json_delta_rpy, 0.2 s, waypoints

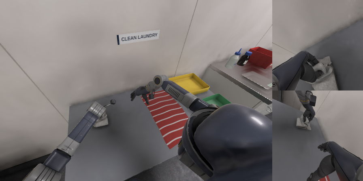R 511 -335 107, 0 0 -100, 78 63 0, 96, tips 15 -12 123, 21 106 124, 4 106 125, -12 107 122, -28 104 102. L 591 -55 53, 1 0 -100, -100 -9 -1, 5, tips 15 -38 123, 21 -59 125, 4 -58 125, -13 -55 122, -28 -56 109. Base. Head -32 44. Camera 103 -46 705, 60 -38 -70, -53 -85 0

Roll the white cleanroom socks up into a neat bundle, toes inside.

{"right": {"position": {"x": -0.1, "y": -0.1, "z": -0.1}, "thumb": {"thumb_x": -0.7, "thumb_y": 0.7, "thumb_z": 0.1}, "index": {"index_x": 0.0, "index_y": -0.3, "index_z": 0.2}, "middle": {"middle_x": 0.0, "middle_y": -0.5, "middle_z": -0.1}, "ring": {"ring_x": 0.0, "ring_y": -0.1, "ring_z": 0.0}, "little": {"little_x": 0.7, "little_y": 0.2, "little_z": 0.6}}, "left": {"position": {"x": 6.8, "y": 0.4, "z": -8.9}, "rotation": {"roll": 0.2, "pitch": 0.2, "yaw": 4.3}, "grip": 0.00, "thumb": {"thumb_x": 1.7, "thumb_y": -10.5, "thumb_z": -3.6}, "index": {"index_x": -0.5, "index_y": 7.7, "index_z": -2.8}, "middle": {"middle_x": -0.6, "middle_y": 3.0, "middle_z": -1.6}, "ring": {"ring_x": 0.2, "ring_y": 0.7, "ring_z": -0.5}, "little": {"little_x": 0.1, "little_y": -0.4, "little_z": 0.0}}, "base": {"forward": 0.0, "left": 0.2, "turn_left": 0.0}}
